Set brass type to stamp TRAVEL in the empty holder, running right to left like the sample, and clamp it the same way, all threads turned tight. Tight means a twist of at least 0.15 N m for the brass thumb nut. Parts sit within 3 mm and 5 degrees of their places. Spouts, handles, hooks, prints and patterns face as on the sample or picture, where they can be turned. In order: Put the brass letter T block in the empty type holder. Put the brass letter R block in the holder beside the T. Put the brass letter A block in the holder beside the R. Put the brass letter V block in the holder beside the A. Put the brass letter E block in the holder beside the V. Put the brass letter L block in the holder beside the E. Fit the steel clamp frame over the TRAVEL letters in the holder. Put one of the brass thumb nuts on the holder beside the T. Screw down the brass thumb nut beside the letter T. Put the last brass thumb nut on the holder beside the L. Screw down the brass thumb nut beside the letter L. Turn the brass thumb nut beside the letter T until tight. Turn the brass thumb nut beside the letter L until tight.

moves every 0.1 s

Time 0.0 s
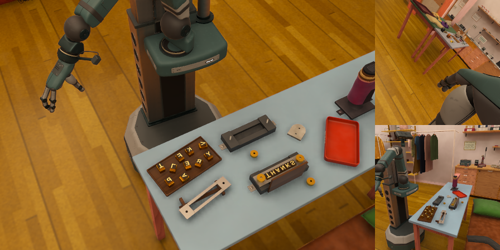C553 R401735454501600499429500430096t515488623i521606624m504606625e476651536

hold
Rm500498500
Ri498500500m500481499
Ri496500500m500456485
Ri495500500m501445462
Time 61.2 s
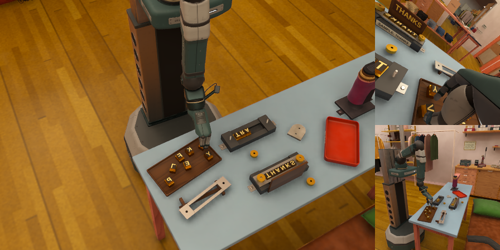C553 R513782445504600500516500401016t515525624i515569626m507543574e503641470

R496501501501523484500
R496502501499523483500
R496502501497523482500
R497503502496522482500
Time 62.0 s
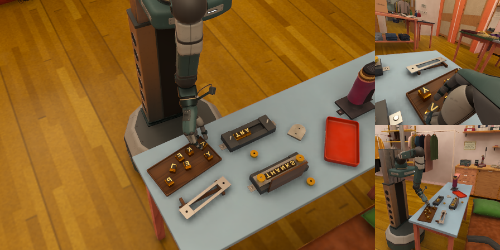C553 R512783445549584476455500411016t515525624i515569626m507543574e500655465

R498506503491512484500
R498506502492508488500
R499503501495504493500
hold
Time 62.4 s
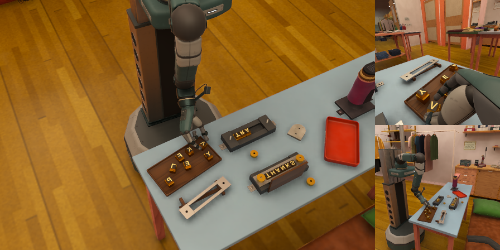C553 R512785446558571460444500417016t515525624i515569626m507543574e500666463

R500500500500500500500
hold
Rt500505500i500495500
Rt500502500i500497500
Rt500504500i500495500
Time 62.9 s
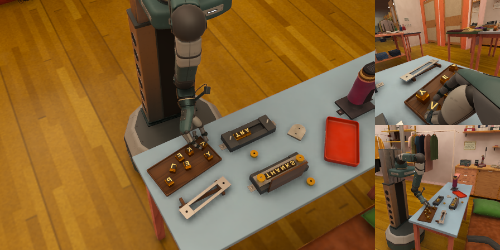C553 R512785446558571460444500417012t515528624i515566626m507543574e500667463

Rt500501500
Rt499500500
R500500499502498504500t500501500
R501499499505495508500
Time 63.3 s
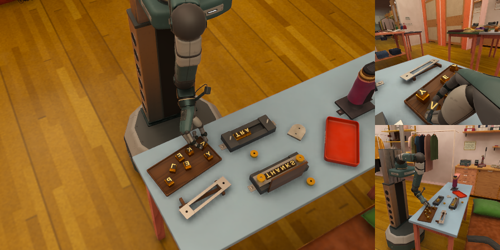C553 R511785445557574463446500416010t515529624i515564626m507543574e500666463

R501498498507492511500
R501498498507491512500
R502498498507490513500
R502498498507489513500
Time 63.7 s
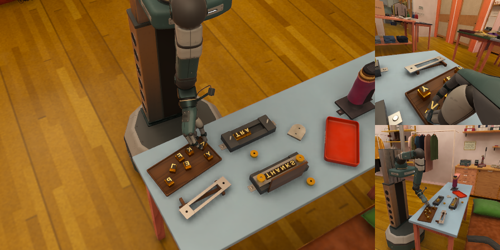C553 R512785445547586478458500409009t515529624i515564626m507543574e500657464

R502498498506488513500
R502499498505488512500
R502499499504487512500
R502499499504487512500
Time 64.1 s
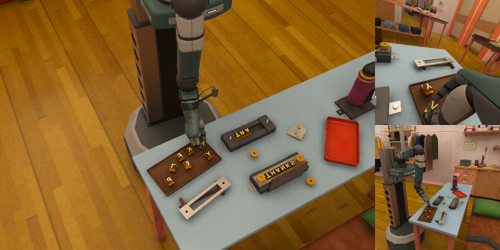C553 R512785445533594491475500403009t515529624i515564626m507543574e500650466

R502499498503487511500
R502499498502486511500
R502499499501486511500
R502499499501486511500
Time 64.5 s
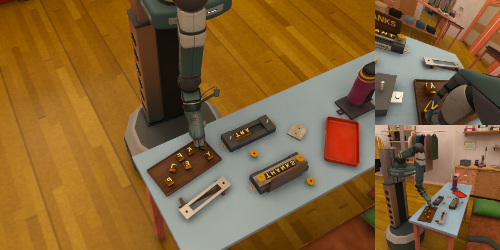C553 R512785445519598498494499400009t515529624i515564626m507543574e501646468

R502500500501486511500
R502500500500486510500
R502500500499487509500
R502499500499489507500i500500499
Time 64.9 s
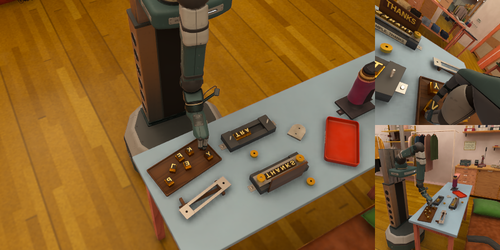C553 R512785445505600500514500401009t515529624i515564626m507543574e503644469

R502500500500493504500
R501500500
hold
R500500500500500500500
Rt500505500i500497501
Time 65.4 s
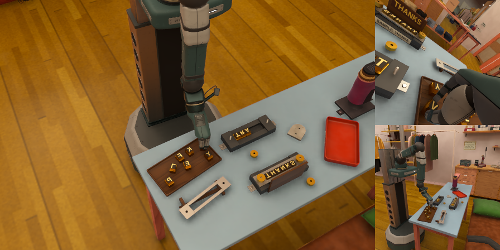C553 R512785445502600500518500402009t515529624i515564625m507544574e503644469

hold
Rt500501500i500499500
R500500499t500504498i501496498m500500499
R500498499t500505498m500500497
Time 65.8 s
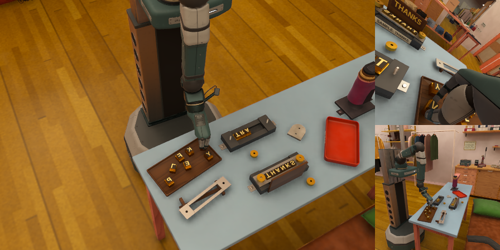C553 R512785445502600500518500402008t515530625i515563626m507544574e503644469

R500490500t501507499i501494499
R501480501m500500497
R509471503500498500500m500500497
R520469507500494500500m500500497
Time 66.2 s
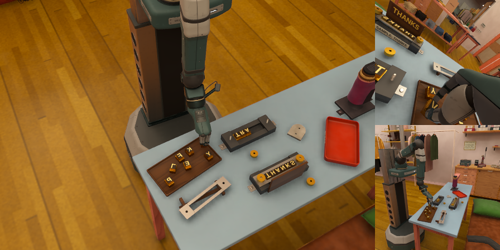C553 R514777445502600500519500402007t515531625i516563626m507544570e503637472

R534479512500490500500
R545492515500487500500
R551499517500486500500
R552500518500486500500
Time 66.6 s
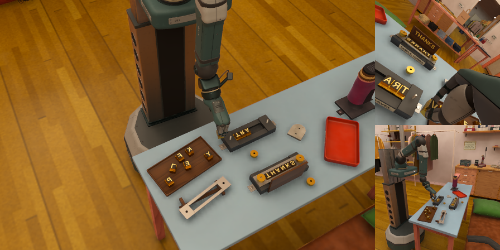C553 R530772451502600501535500407007t515531625i516563626m507544568e514632479

R552500518500486500500
R550500517500487500500
R545500516500488500500
R538501514500490499500
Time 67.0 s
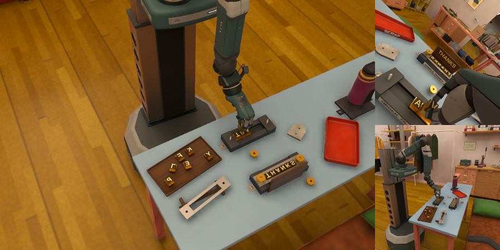C553 R549772458501600501553500415007t515531625i516563626m507544568e527632485

R528505510500493499500
R518509507
R509507503500498500500
R503503502500499500500
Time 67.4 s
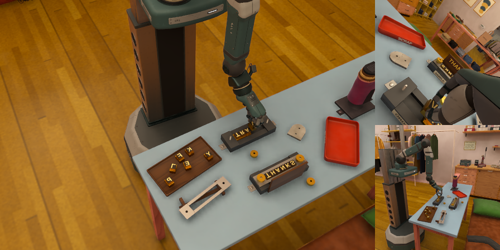C553 R558775461502600501559500419007t515531625i516563626m507544568e532635487

hold
hold
hold
R500501500501501499500
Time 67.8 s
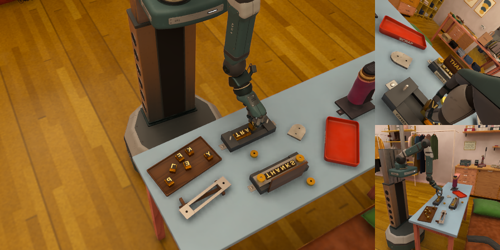C553 R558775461502600501559500419007t515531625i516563626m507544568e533635487

R500503500501502499500
R500505500
R499505500
R499505500
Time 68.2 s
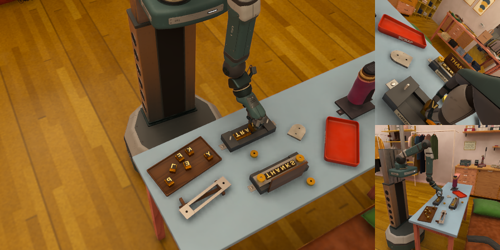C553 R558777461503600502557500418007t515531625i516563626m507544568e533637486

R500506500
R500506500
R500505500
R500505500
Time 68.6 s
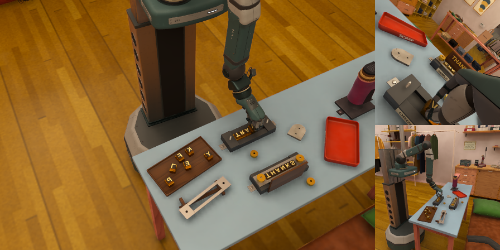C553 R558780461503600502557500418007t515531625i516563626m507544568e534639485

R500506500
R500506500
R500505500
R499504500
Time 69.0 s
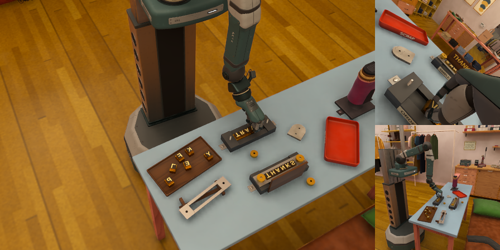C553 R558782461503600502557500418007t515531625i516563626m507544568e534642485

R497502499500501500500
R497500498
R498500499
hold
hold
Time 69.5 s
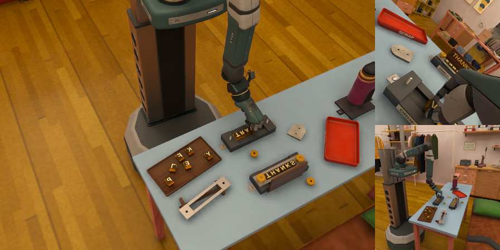C553 R557783461503600502557500418007t516531625i515563626m507544568e534642484

Rt500504499i500496499m500500499
Rt500501500i500499500
R499499500t500499500i500501500m500500501
R499497500t500497500i500503500m500500501
R498490499t500494500i500505500
R495483497500501500500t500494499i500506499m500500502
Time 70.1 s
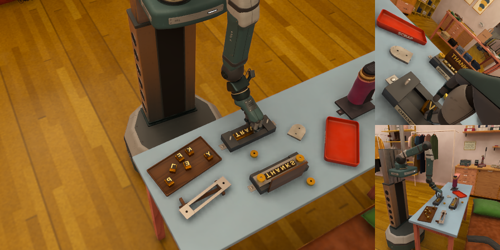C553 R556780460503600502557500417013t515527625i515567626m507544569e533640484

R482484490499504501500t500496499i500503499
R467489482499506502500t500499499m500500502
R458495476498508502500m500500502
R455500475498509503500m499500502
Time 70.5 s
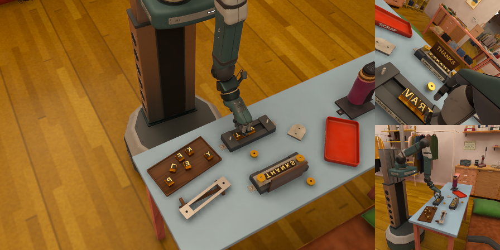C553 R543776453501600499548499412016t515525624i516569625m507544571e525635482

R453502475499509503500m499500502
R452501474499509503500m500500502
R452501474498509503500m500500502
R452501474498508504500
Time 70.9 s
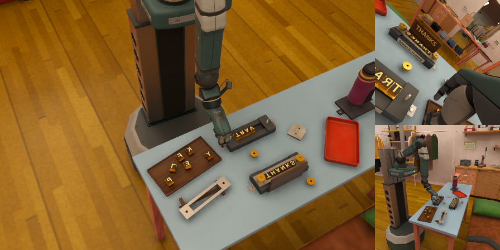C553 R524777442496600498537499407016t515525624i516569625m506543574e512636475

R453502474499508504500
R454502475499508503500
R458501477499507503500
R463500480499505503500
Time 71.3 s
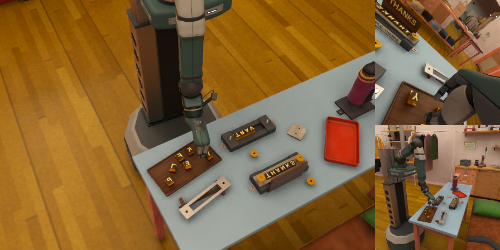C553 R507777432491600497527500404016t515525624i516569625m506543574e500637471

R470500484500504503500
R477501488500503502500
R486500493
hold
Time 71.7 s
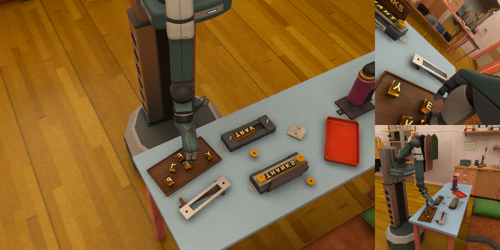C553 R499777428489599498523500403016t515525624i516569625m506543574e493638470

hold
R500500500
R500501499
R500507494499497502500
R500514490499495504500
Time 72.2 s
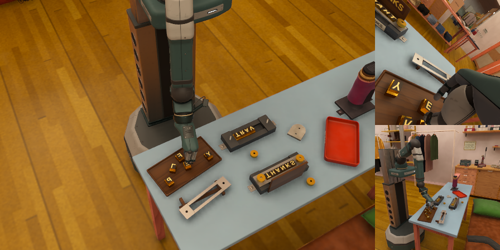C553 R499778427488599497525500403016t515525624i516569625m506543574e493639470

R500517491499496503500
R500515495
R500509499
hold
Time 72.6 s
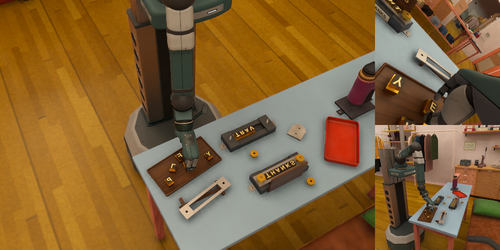C553 R499784424485599496528500404016t515525624i516569625m506543574e494645467

hold
hold
Rt500504500i500496500
hold
hold
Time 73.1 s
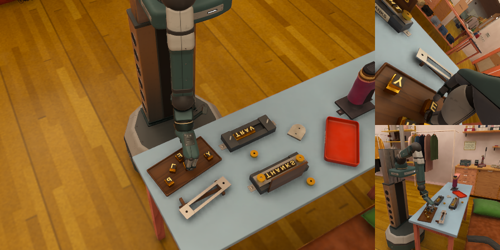C553 R499784424485599496528500404011t516528624i516566625m506543574e494645467

Rt499500500i499500500
Ri499500500m500500499
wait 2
Rt500502500i500498500m500500501
Rt500501500i500499500m500500501
Rm500500499
Ri500499500m500501500
hold
R500500500500497502500m500500499
R501500501499493505500t500501500m500500499
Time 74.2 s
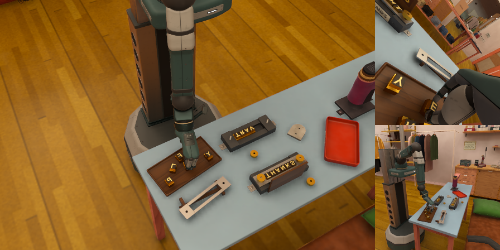C553 R499784424484599495530500404011t515528624i515564625m506544573e494645467

R501501501497490507500i500499500
R501501501496487509500
R502501501495486510500
R502501502495486510500m500500502
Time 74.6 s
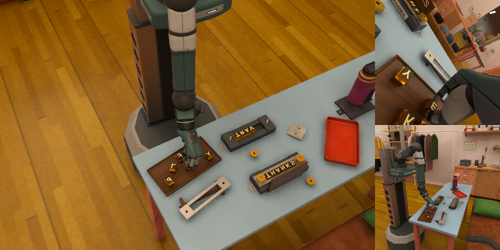C553 R499784424474596486546500411010t515529624i515564625m506544572e495646467

R501501502494487510500
R501501502494487510500
R502501503493487510500
R502501503492487510500
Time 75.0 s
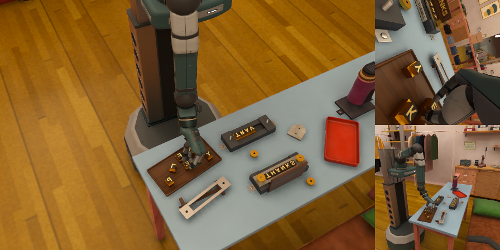C553 R499785425464589472562500421010t515529624i515564625m506544574e497648466

R501501502491488510500
R500502502490489510500
R500502502490490510500t500501500
R500502503491491509500
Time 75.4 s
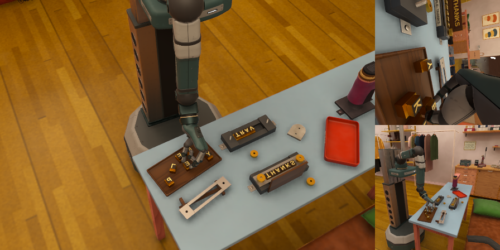C553 R499785425458578454574500432010t515529624i515564625m506544574e498653465

R500501502494494506500
hold
hold
R500498499503503497500t500498500i500502500
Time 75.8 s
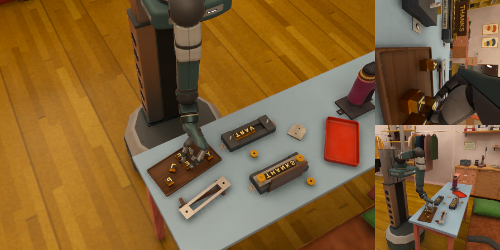C553 R499785425457573448577500436009t515529624i515564625m506544574e499655464

R500496498507506493500i500503500
R499494497511511489500t500498500
R499493497513514487500i500501500
R499493497513517485500
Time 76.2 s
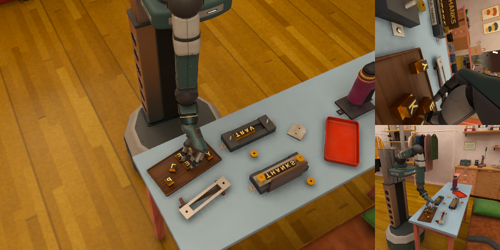C553 R499783425461585464567500426013t515527624i515567625m506544574e497648466

R498494497512519484500
R498495497510521484500
R498496497509521484500
R498498498507522484500
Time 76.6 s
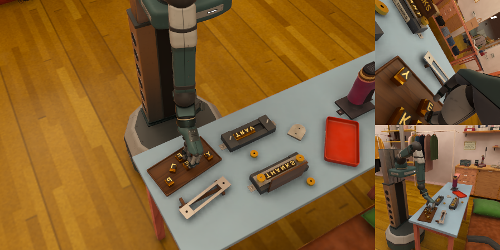C553 R499782424476596488543500410013t515527624i515566625m506544574e495643468

R497498498506522484500
R496498499504523484500
R497499499503523484500
R497500500501523484500
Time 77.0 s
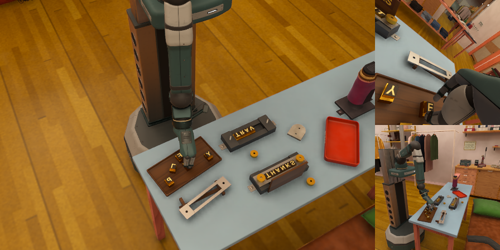C553 R499781424497600500512500401013t515527624i515566625m506544574e492642468

R496500500500523484500
R496500501499523484500
R497500501497522484500
R497501502495522483500
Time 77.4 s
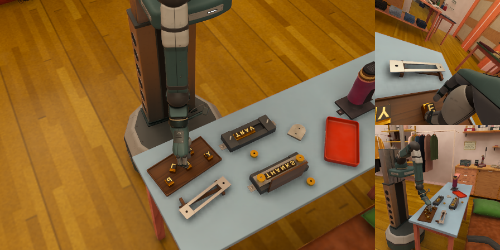C553 R498781424520598496479500402013t515527624i515566625m506544574e490643468

R497502502494522483500
R497503503493521483500
R497503503491519483500
R498504503489518482500
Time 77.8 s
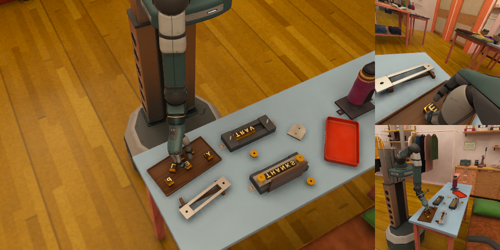C553 R498782425539589478451500413013t515527624i515566625m506544574e489648466

R498505503487517482500
R498506504486515482500
R498507504486513483500
R499508503487509486500
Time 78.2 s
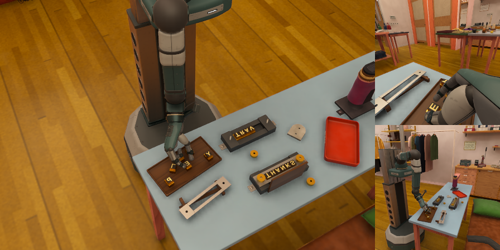C553 R498783425553570452433500426013t515527624i515566625m506544574e488661463

R499508502490506490500
R499505501494503494500
hold
hold
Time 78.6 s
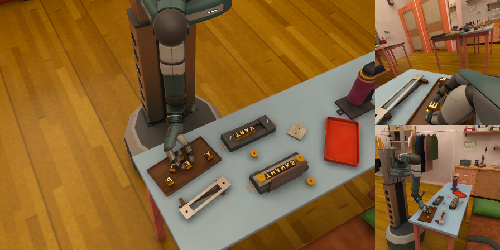C553 R498785425556560443428500430013t515527624i515566625m506544574e488669462

hold
R500500500500500500500t500501500i500499500
Rm500500499
Rt500503500i500497500m500499500
Rt500501500i500499500m500500499
Rt500502500i500498500m500500501
Rt500501500m500500499
R500500500501500501500
R500499499504498504500t500501500i500498500
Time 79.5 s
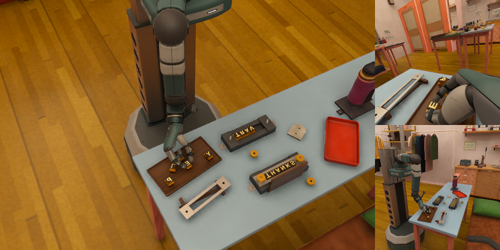C553 R498785425556561444429500430008t515530624i516564626m507543573e488669462

R500498499508495508500i500499500m500500501
R501498498510493511500
R501498497511491513500
R501498497511490513500
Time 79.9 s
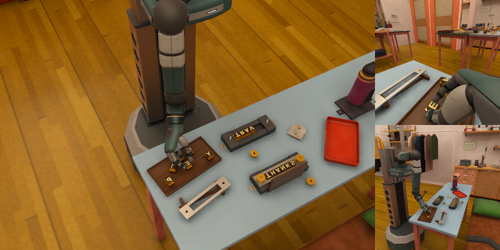C553 R498785425549577459437499423008t515530624i516563626m507543574e488661463

R501498498511489513500
R502498498510488513500
R502498497509487513500
R502498497508486513500
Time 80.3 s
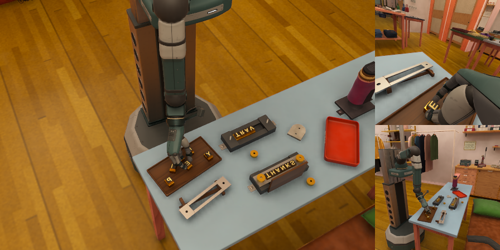C553 R498785425539589478451500413008t515530624i516563626m507543574e489652464

R502498498507486513500i499499499
R502499498506486512500t500501500
R502499498505485512500
R502499498504484512500
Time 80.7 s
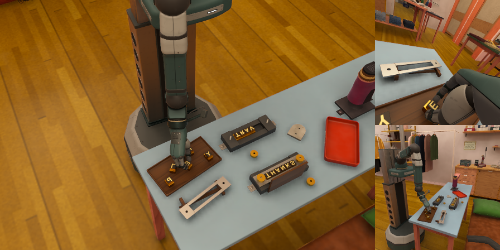C553 R498785424525597492471500404008t515530625i515563625m507543574e490648466

R502499499503484512500
R502499499503484512500
R502499499502484512500
R503500499501484511500t500502500
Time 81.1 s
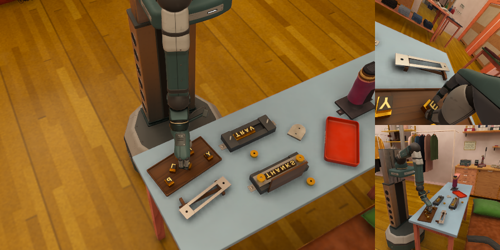C553 R498785424509600499494500400008t515530625i515563625m507543574e491646467

R503500500500484511500
R503500500500484511500
R502500500499483511500i500499500
R502500501498483511500
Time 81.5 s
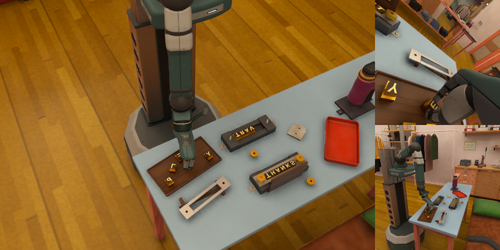C553 R499785424492600498518500402007t515531625i515563625m507543574e492645467

R502500501498484511500
R503500501497484511500i500498500
R503500501496484511500
R502501502496484511500t500501499
